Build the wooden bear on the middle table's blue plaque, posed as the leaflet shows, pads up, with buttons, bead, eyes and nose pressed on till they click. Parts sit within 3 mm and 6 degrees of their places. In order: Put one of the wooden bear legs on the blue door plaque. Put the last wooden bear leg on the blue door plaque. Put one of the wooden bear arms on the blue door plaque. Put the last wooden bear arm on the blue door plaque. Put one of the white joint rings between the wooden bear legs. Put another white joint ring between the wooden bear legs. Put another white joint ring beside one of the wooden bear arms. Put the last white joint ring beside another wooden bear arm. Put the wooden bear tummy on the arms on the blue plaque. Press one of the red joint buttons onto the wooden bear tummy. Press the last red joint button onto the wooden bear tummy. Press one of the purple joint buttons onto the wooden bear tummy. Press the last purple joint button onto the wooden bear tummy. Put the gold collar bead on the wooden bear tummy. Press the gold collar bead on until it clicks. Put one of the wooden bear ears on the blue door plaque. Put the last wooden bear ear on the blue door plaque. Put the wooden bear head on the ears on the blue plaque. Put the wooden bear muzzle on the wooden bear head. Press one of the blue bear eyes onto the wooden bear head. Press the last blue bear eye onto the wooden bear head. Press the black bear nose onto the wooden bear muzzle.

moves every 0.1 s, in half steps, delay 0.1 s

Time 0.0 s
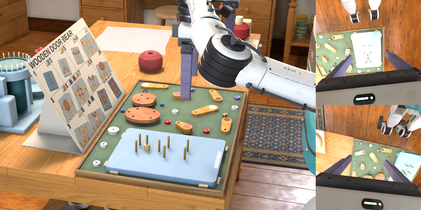C527 R557638633500600500481500402128e629574657 L521637547500600500481500402128e533590476

hold
B500500505
B500500517
B500500533
L499500497 B500500548
R497500497 B500500558
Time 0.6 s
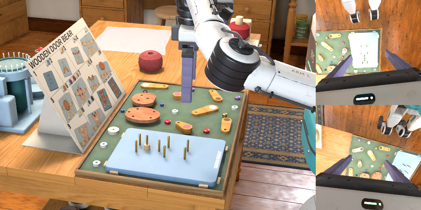C527 R548638626500600500490500400128e617574656 L520637537500600500490500400128e538590467

L499500497 B500500565
B500500567
B500500565
B500500558
B500500547
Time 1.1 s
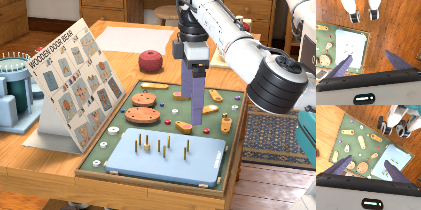C527 R527638603500600500515500401128e586574649 L521637510500600500515500401128e556590446

B500500533
R501500503 L501500503 B500500516
L500500504
R501500503
hold
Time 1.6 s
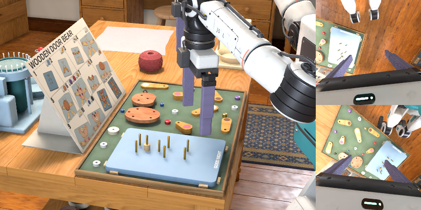C527 R522638596500600500521500402128e578574646 L523637504500600500521500402128e561590442

R500500500
hold
hold
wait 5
R504510506500506500485 L509500491e508490488
R510524516500514500500 L517500477e519478471
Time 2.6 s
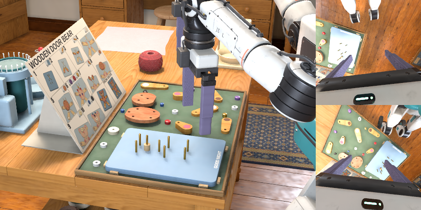C527 R522639597500600500520500402128e579575647 L523637503500600500521500402128e562590441

R521546527500528500500 L532500458
R527564538500542500500 L546500442e539486434
R531574547500554500500 L556500429e552482423
R533576548501560498500 L560498426
R527564538501552498500e526580529 L553500436
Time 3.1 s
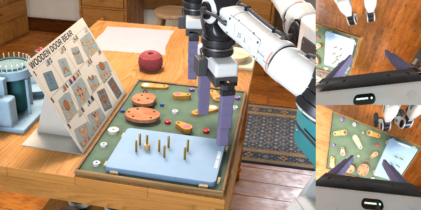C527 R529654606500600499483499401113e586596658 L535637489499600500521500402128e573586423

R522552530503542499500e536512512 L542500446
R520546529503540499500e542458499 L537500451
R526554536503546499500 L542500446
R530570544500556500500 L547500440
R531578543500558500500 L541498448
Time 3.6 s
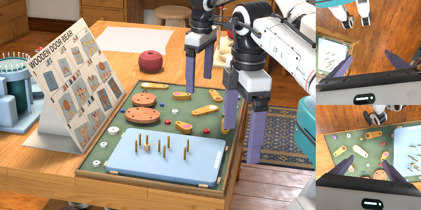C527 R535670616500600500441500419113e597589658 L547637473499600500521500402128e586589409

R527578536500552500500 L529498465
R515566524500538500500 L515500482
R506546511501524498500 L505500494
R501524503500512500500
R502508501
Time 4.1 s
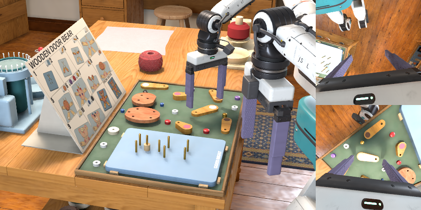C527 R540688622501600499415500447113e598588658 L552637466500600500521500402128e591591405

R500500500502500501500
R500500500
hold
hold
hold
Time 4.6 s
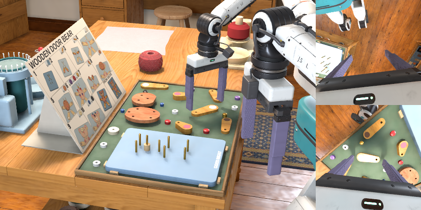C527 R540688622500600500415500447113e598588658 L552637466500600500521500402128e590590405

R500506500
R500514500
R500522500
R500524500
R500522500
R500516500
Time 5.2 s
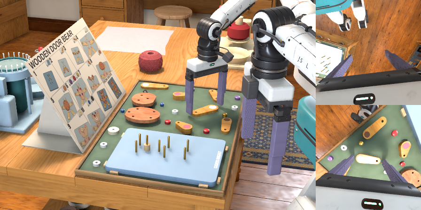C527 R540693622500600500415500447113e596590658 L552637466500600500521500402128e590590405

R500508500
hold
hold
R500500500500500500474
hold
hold
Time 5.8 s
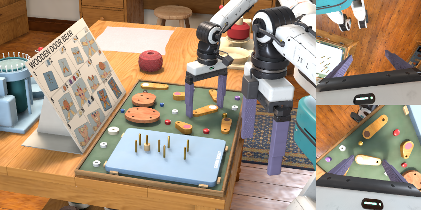C527 R540694622500600500415500447113e595591658 L552637466500600500521500402128e590590405

hold
hold
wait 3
R500486500
R501466498
R501440494500510500500
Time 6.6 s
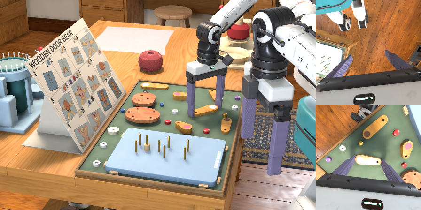C527 R540692623500600500415500447099e597589658 L552637466500600500521500402128e590590405

R498422484500520500500
R493428457498528499500
R489450432498534499500
R488476429500532500500
R488494433501526498500
